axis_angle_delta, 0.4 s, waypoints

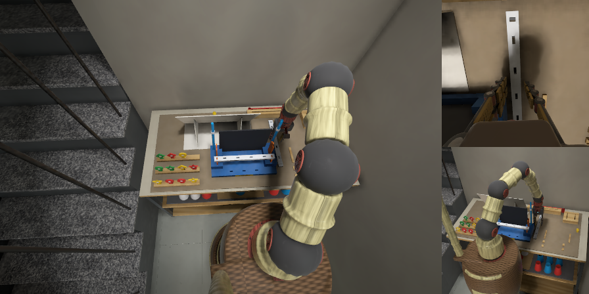R 585 -225 47, 0 0 -100, -8 -100 0, 42. Base. Camera 45 179 1036, 48 -7 -88, -14 -99 0

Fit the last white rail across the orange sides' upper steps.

position: 0.0 0.0 -1.2; rotation: -0.25 -0.16 0.96 0.5; gripper: 2.3
base: 0.0 0.0 0.0
